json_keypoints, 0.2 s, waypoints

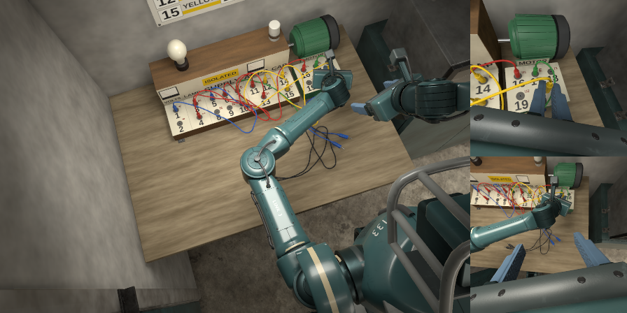R 400 -40 1260, 53 8 -84, 26 -96 7, 82. L 641 -75 996, 70 -30 -65, -38 -92 1, 11. Base. Camera 80 329 2051, 34 -3 -94, -30 -95 -8
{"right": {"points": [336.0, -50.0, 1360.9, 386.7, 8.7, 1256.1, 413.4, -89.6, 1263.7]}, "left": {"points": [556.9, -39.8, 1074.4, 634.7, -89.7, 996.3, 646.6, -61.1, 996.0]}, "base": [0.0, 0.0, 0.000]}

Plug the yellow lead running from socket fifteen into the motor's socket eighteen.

{"right": {"points": [336.1, -50.4, 1360.9, 391.4, -8.7, 1257.4, 408.8, -72.9, 1262.3]}, "left": {"points": [601.0, -61.0, 1068.2, 681.2, -106.1, 990.5, 688.9, -87.6, 990.4]}, "base": [0.1, 0.0, 0.000]}
